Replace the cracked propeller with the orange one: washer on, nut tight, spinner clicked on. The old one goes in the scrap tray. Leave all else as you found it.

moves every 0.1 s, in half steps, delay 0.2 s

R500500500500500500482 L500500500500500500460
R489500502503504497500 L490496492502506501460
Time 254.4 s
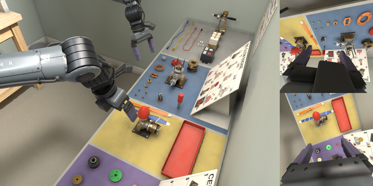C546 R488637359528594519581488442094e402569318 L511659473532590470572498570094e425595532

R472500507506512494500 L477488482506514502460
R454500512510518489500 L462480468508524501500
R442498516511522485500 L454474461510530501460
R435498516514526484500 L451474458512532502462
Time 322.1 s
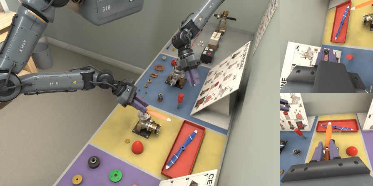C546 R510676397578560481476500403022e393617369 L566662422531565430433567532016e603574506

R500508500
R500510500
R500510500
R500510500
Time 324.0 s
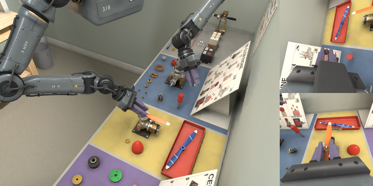C546 R510683397578559481476500403026e394619370 L566662422531565430433567532016e603574506

hold
hold
R498488499
R497470497
R486456485
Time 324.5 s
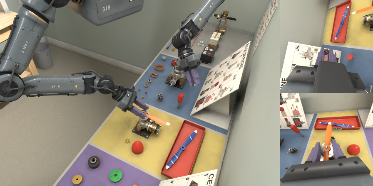C546 R510683397578560481476500403039e393618370 L566662422531565430433567532016e603574506

R472448471500502500500
R453458452499504502500
R439480437
R438512435500502500500
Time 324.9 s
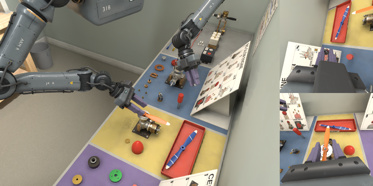C546 R506673392578560480475500403039e386608366 L566662422530565430433567532016e603574506

R443546443502504501500
R460572463
R479590480499502502500e515530505
R494592494499504502500
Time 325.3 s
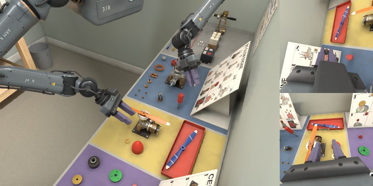C546 R493678379577561479473500404039e380599365 L566662422531565430433567532016e603574506

R501582498
R498568499
R498550499
R500530500
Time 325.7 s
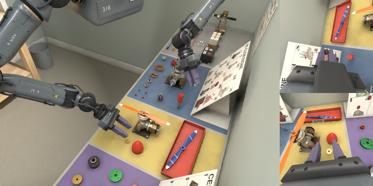C546 R491697378576561477472500404039e385609367 L566662422531565430433567532016e603574506

R500514500
hold
hold
hold
